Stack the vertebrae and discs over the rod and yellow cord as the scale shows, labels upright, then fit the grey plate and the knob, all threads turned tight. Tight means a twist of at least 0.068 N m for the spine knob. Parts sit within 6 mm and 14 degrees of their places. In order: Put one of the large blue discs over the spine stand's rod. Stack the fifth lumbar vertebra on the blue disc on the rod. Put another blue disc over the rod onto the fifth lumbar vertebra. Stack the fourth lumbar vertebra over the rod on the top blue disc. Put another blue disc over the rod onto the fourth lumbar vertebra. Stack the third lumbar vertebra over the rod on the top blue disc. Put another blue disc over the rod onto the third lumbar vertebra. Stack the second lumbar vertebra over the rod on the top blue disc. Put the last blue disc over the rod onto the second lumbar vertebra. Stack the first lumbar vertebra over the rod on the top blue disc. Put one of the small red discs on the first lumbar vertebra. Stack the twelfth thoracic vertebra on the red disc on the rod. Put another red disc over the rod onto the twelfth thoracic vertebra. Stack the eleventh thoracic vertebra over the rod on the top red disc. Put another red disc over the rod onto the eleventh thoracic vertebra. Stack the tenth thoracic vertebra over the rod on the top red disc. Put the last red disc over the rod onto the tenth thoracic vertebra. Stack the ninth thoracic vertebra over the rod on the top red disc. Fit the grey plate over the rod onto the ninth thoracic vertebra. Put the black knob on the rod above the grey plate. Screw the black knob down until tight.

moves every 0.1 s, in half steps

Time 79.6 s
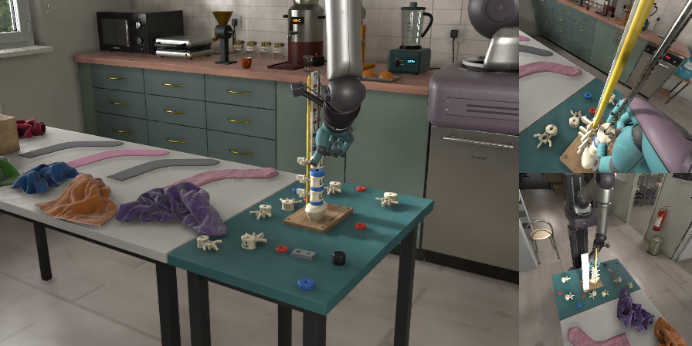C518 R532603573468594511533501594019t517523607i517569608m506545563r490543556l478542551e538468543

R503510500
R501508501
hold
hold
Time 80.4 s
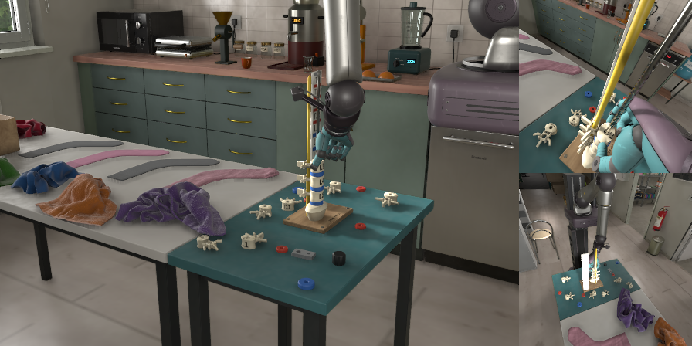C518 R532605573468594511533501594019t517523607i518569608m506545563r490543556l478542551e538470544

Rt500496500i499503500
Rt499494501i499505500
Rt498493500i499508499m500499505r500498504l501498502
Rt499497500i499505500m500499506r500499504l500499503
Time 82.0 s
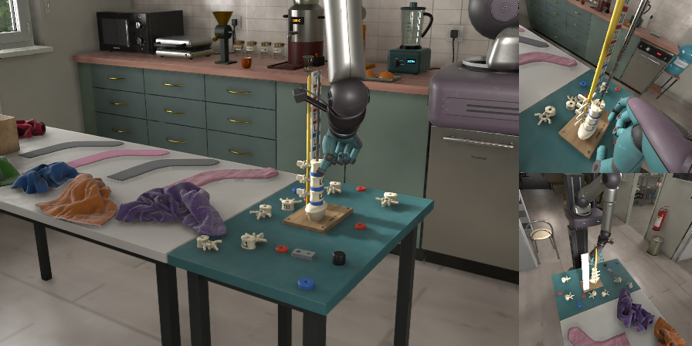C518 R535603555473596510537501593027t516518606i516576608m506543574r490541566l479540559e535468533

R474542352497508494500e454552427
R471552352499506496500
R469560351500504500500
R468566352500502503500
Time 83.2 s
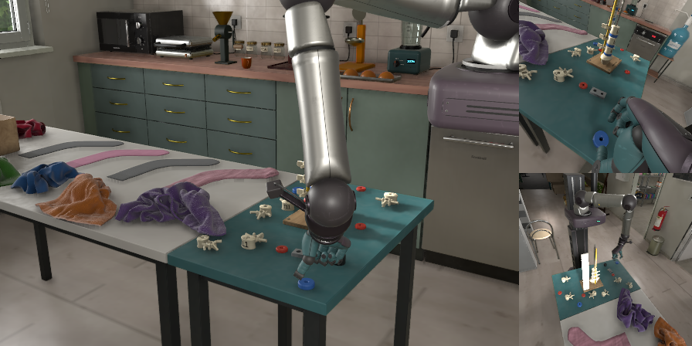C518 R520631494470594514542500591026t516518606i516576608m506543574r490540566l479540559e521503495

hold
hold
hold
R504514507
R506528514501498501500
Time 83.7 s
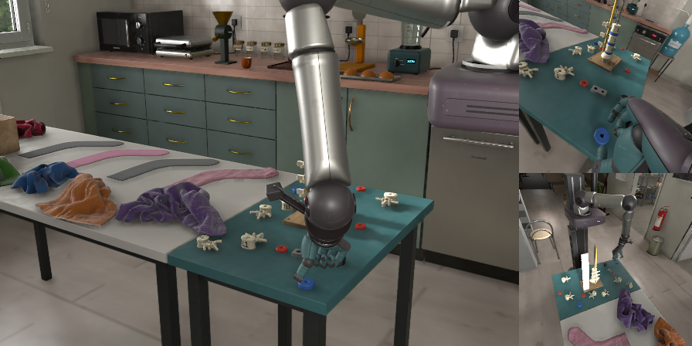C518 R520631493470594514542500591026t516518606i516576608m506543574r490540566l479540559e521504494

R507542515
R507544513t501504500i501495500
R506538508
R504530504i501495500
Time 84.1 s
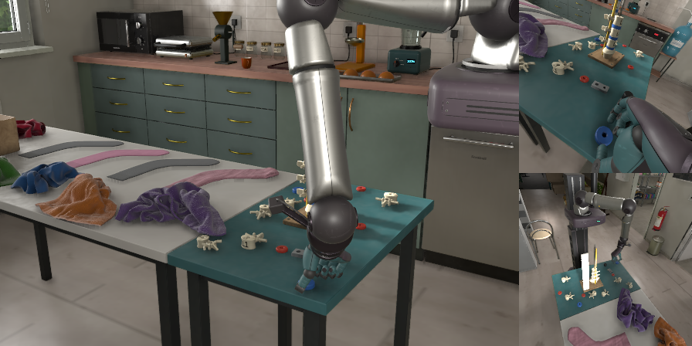C518 R521638495469594514541500591022t516521606i517572608m506543574r490540566l479540559e521510493

Rt500502500i500495500
R503508500i500495500
Rt500501500i500495500
Rt501503500i501495500
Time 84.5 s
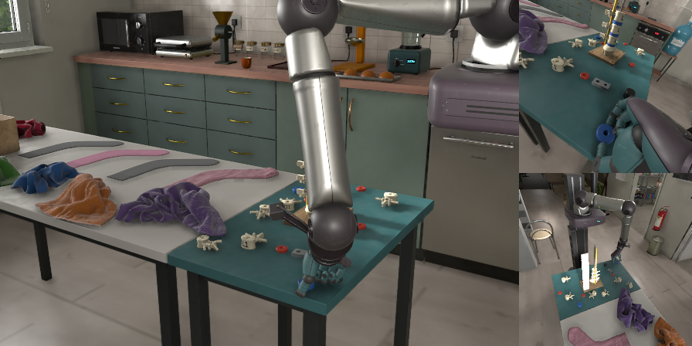C518 R521641495469594514541500591018t517523606i517568608m506543574r490540566l479540559e521512493

Rt500501500i500499499
Rt500503499i501497498m500500499r500501498l500500499
Rt500505498i501495497m500500497r500500497l500500497
Rt500506498i501493497l501500497
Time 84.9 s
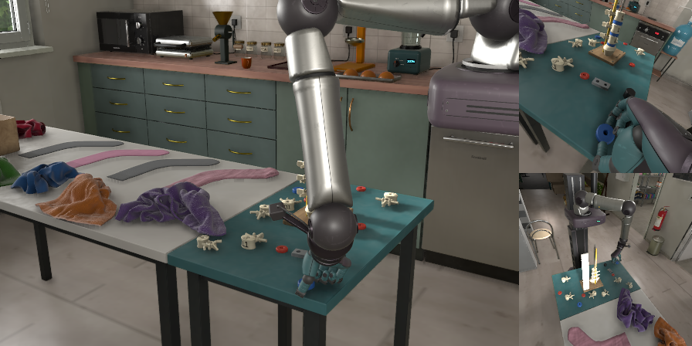C518 R521641495469594514541500591016t517524606i517567607m507544573r490540565l479540559e521512493

Rt500502499i501495498m500500497r500500497
Rt499500500i500497499m500500497r500500497l501501498
Rm500500497l500500498
Rm500500497r500500497l500500498
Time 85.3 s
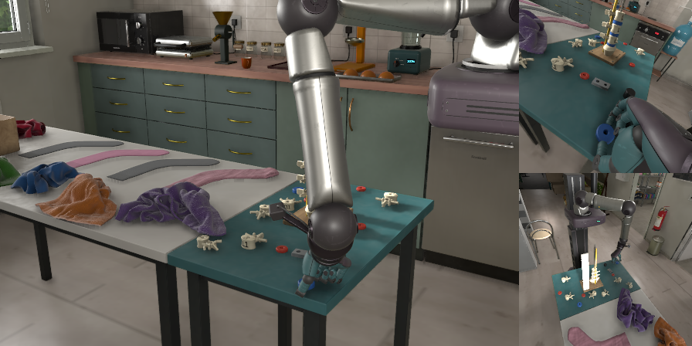C518 R521641495469594514541500591016t517524606i517567608m507544569r490540561l479540555e521512493

R501498501m500500497r500501498l500501498
R501494501
R501486501
R501474504
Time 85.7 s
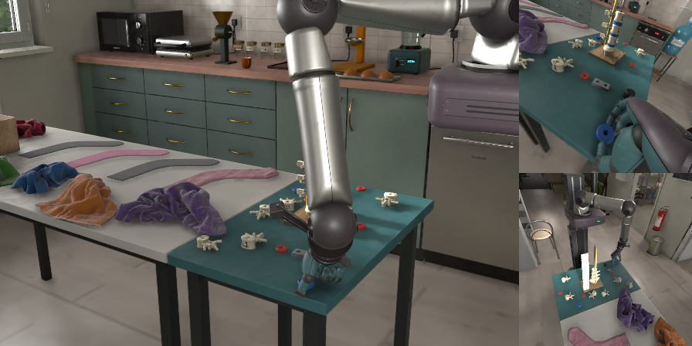C518 R521640495469594514541500591016t517524606i517567608m507544566r491541559l479541553e520512493

R504452515
R509422534
R512396556499500501500
R517380575499502501500
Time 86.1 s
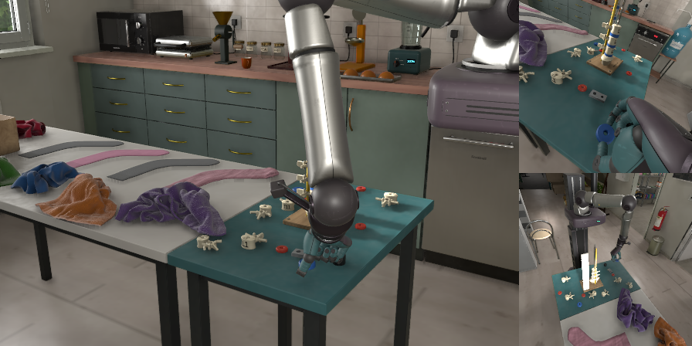C518 R522632498469594514541500591016t517524606i517567608m507544566r491541559l479541553e521501498

R520376589500504500500
R521374596501506501500t500501499m500501500r499501499
R523374600501510501500t500502499i501496499m500501499
R524374601501512501500t500503499r499501498l500500499
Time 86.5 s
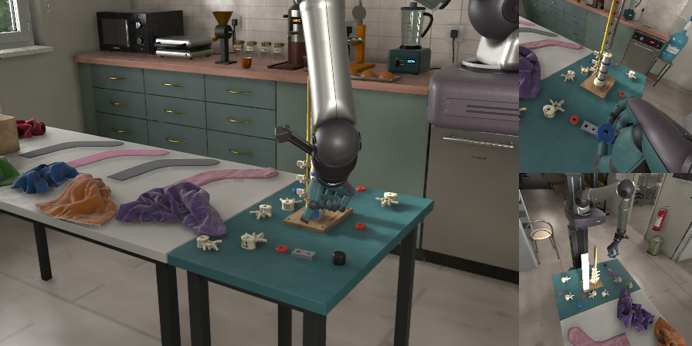C518 R525609515469594514543501590016t517524606i517567608m507544566r490541559l479541553e525479510

R524376601501514501500i501495498m500500498r500501498l500500498
R524378601503516500500t500504498i501494497m500500498
R521378602501518499500t500504498i501493497r500501498
R520378600501520499500
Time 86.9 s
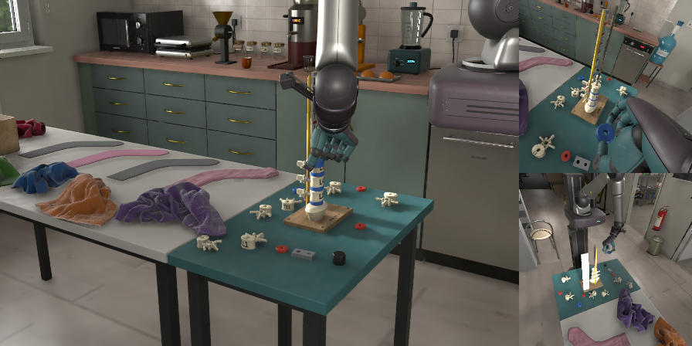C518 R528589531470594518551500586016t517525606i518567608m507545563r490542557l478541551e539458523

R520378600500522500500i501494498l500501500
R520378603501524501500i501493497
R519378604501526501500
R516378607501528499500t500502499i501495498m500501499
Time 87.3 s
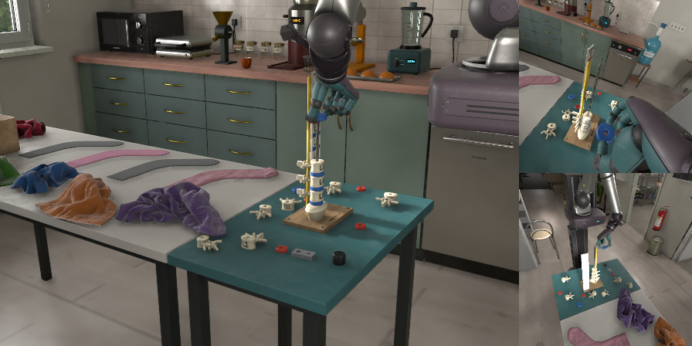C518 R531569548472594521562500579016t517525606i517567608m507545563r490543556l478542551e561441530

R513382607501528499500t499500499i500497499m500501500
R510392607499528499500i500496499m500500501r500500501l501499501
R507412596500526500500m500499502r500500502
R504442579500520500500i501497499m500499502l501499502
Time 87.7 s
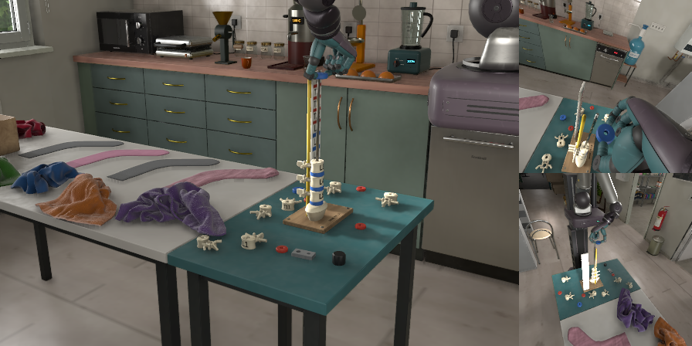C518 R532552564476594525572500569017t517524606i517567608m507545563r490543557l478542551e578432530

R502472552500514500500r500499501
R500494531m500500501
R503504514
hold
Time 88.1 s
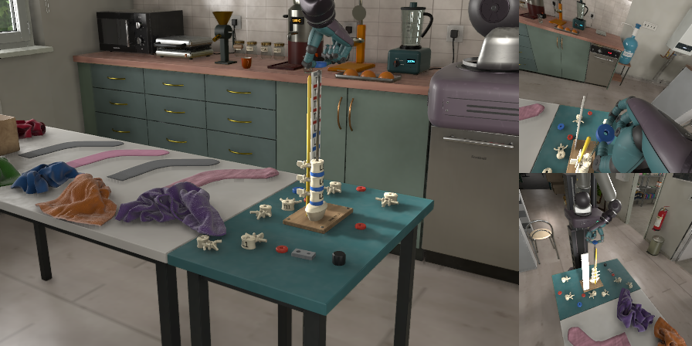C518 R533548572478594526577500564016t516524606i518567608m507544565r490542558l479541553e579432531

R501502501
hold
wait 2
R501500499
R503502497
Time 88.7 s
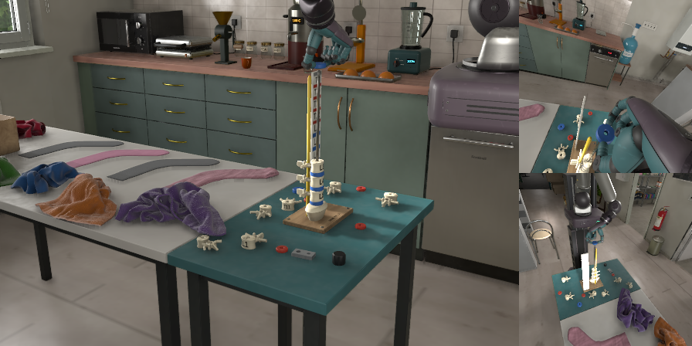C518 R532548573478594527577500563016t516524606i518567608m507544565r490542558l479541553e578433531

R503506497
R501512499
R501516499
R503520500
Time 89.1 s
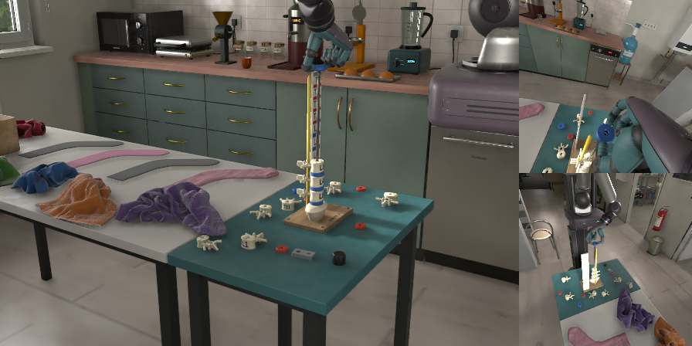C518 R532550573478594527577500563016t516524606i518567608m507544565r490542558l479541553e577433532

R503532500
R503548500
R503572500
R503592500
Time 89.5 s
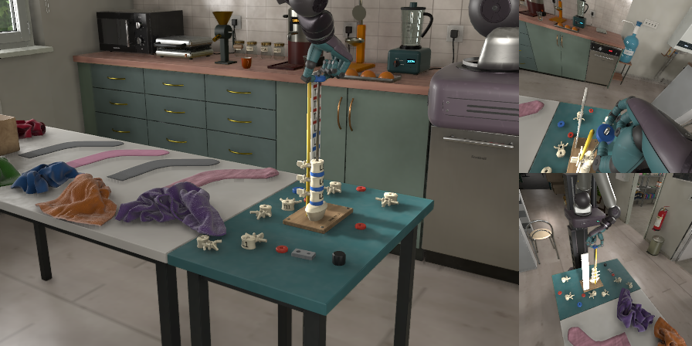C518 R532557573478594527577500563016t516524606i518567608m507544565r490542558l479541553e572436535

R503614500
R503632500
R503642500t501501500i500497499m500500501
R503642500
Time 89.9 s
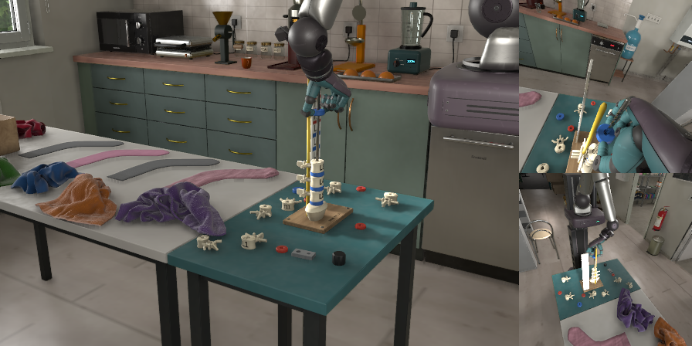C518 R532578573478594527577500563016t516524606i518567608m507544566r490542558l479541553e556449542

R504626499m500500499
R503602500m500500499
R503574500t500501499r500501499l500500499
R503552500t500502499
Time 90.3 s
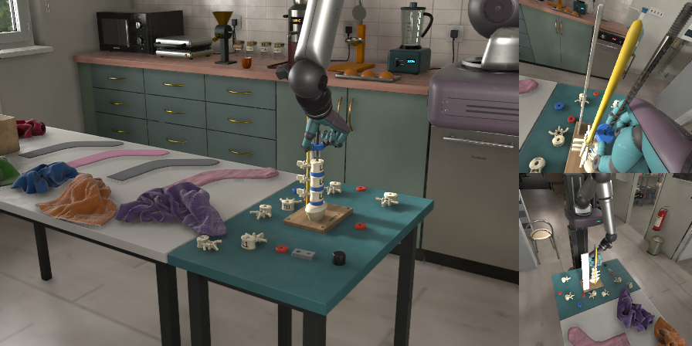C518 R532595573478594527577500563016t517524606i517567608m507544565r490542558l479541553e543464546

R503534500t500501499
R503522500r500500501l500500501
R503514500m500500501
R503508500
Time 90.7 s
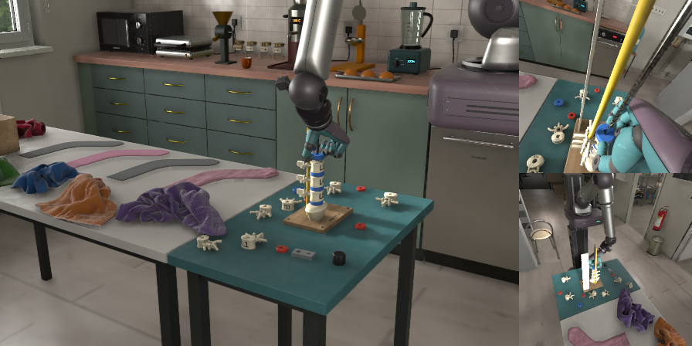C518 R532601572478594526577500563016t517525606i517567608m507544565r490542558l478541553e540468546

R503506500
hold
hold
hold
Ri500498499
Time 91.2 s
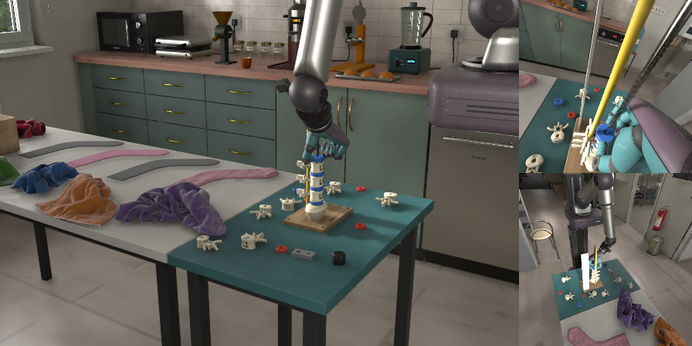C518 R532602572478594526577500563016t517525606i517567608m507544566r490542559l478541553e540469546

Rt500501500i500499500
Rt500499500i500501500
Rt500496500i500503500
Rt499494500i499505499
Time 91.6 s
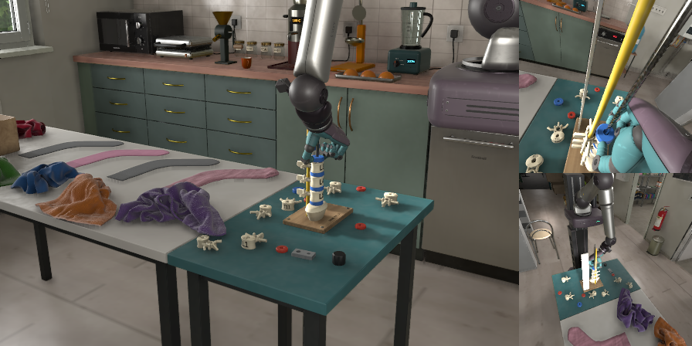C518 R532602572478594526577500563018t517523606i517569608m507544566r490542559l478541553e540469546

R501498501t498492500i499508499m500499504r500500502l500500502
Rt499497500m500499505
Ri500503500m500500506r500497504l501498503
R503498500m500500504r500498505l501498504
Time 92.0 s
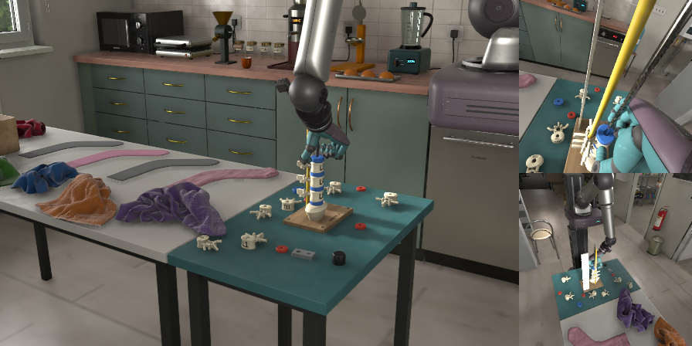C518 R532602573478594526577500563027t516517606i516576607m507543570r490542560l478541555e540469546

Rm500500503r500498503
R504498499r500500502
R510498493500496500500r500500502l500500502
R518500487500488500500t500499500l500500501
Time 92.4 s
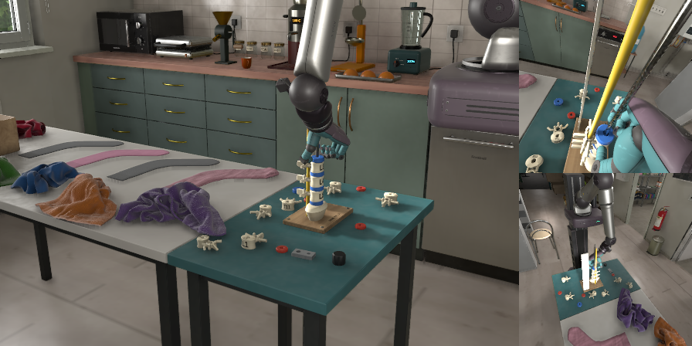C518 R533602572478594526577500564027t516518606i517576607m506543574r490540565l479539559e540469546

R532506484500472500500
R544514487501454501500
R551520494500440500500m500500501
R552526503500434500500
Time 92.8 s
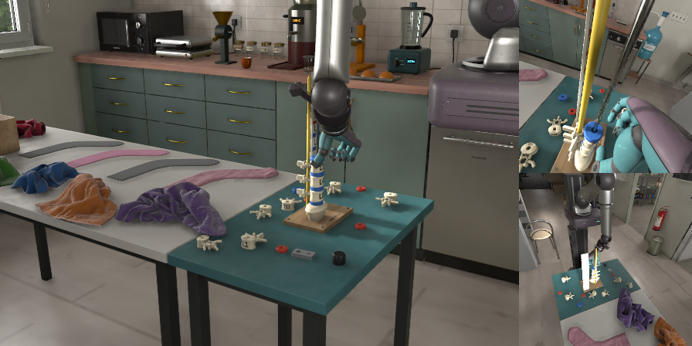C518 R538604570473594522562499579027t516517606i517576607m506543574r490540566l479539559e538469543

R552530509499430499500
R551534516499430499500
R554536522499428499500
R554540527499428499500
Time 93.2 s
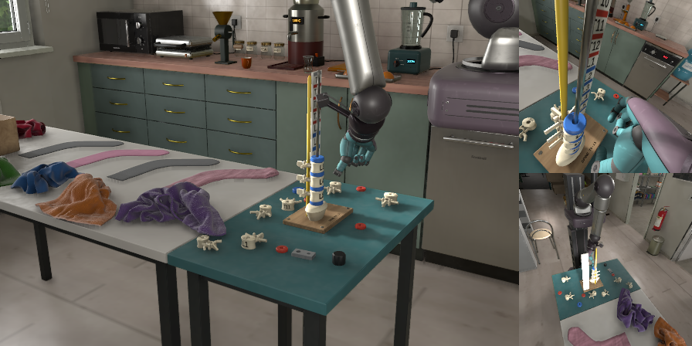C518 R545608572469594512532499595027t516517606i517576607m506543575r490540566l479539559e537478550

R559542534499426499500
R563546541499426499500
R570548551500426497500
R576550557501426499500
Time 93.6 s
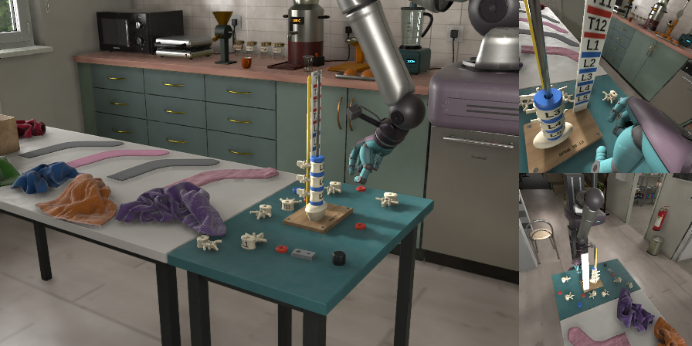C518 R556616579468595496486499599027t516517606i517576607m506543575r490540566l479539559e542491566

R583552567503426497500
R587552571501424499500
R589550578500424497500e562590563
R587544576497422497500e560586553
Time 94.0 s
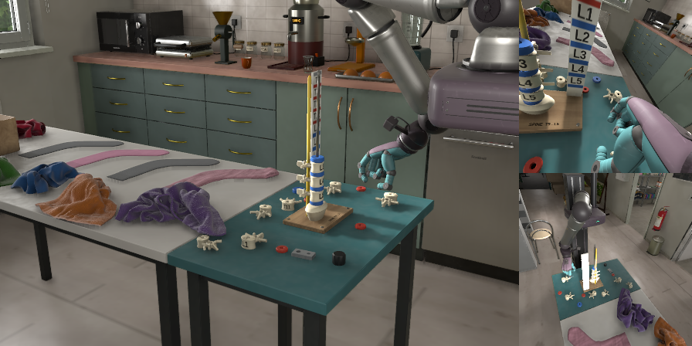C518 R570625591474595485446498584027t516517606i517576607m506543575r490540566l479539559e552505578

R580536569494422497500e554578542
R569528558494424497500e547568532
R552518542491436497500e536556521
R533510526494452497500
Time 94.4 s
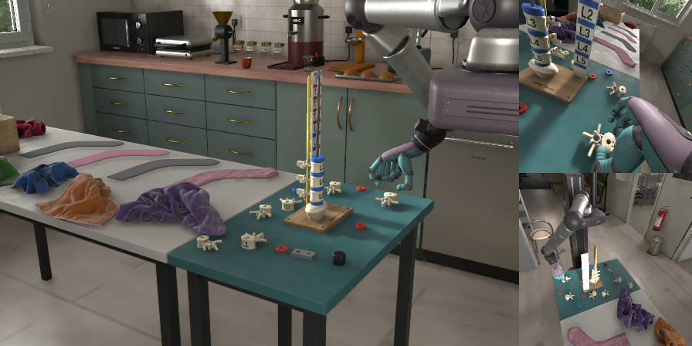C518 R582630601484595473416501554027t516517606i517576607m506543575r490540566l479539559e560517584

R519504512496470499500
R507502504
hold
hold
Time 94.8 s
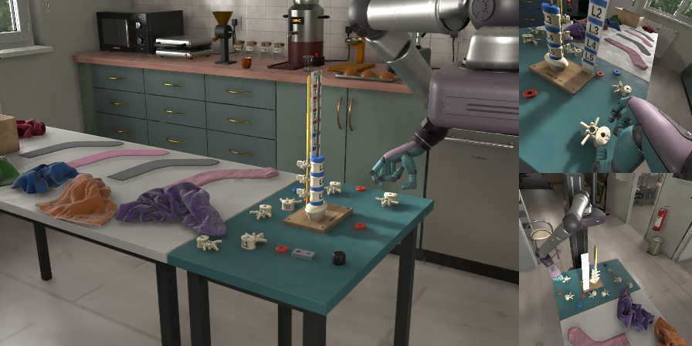C518 R584631603488594469410503543027t516517606i517576607m506543575r490540566l479539559e562520585

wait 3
R500498497
hold
hold
R499508499
R496520499500502500500
R494530500
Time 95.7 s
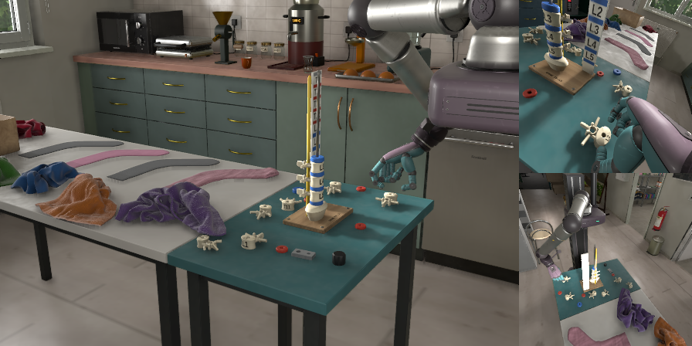C518 R584632603488594469410503543027t516517606i517576607m506543575r490540566l479539559e562521585

R494532500t500505500i500495500
R497526500
R500518497i500495500
R501510499i501495500
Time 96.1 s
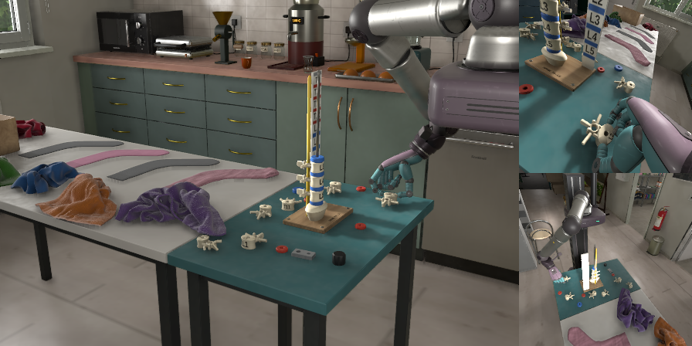C518 R583637603488594469410503544020t516522606i517571607m506543575r490540566l479539559e563524585

R501506499t501501500i501495500
Rt500498500i500499500
Rt500502499i500497499m500500498r500500498l500501498
Rt500507498i501495497m500500497r500500497l501500497
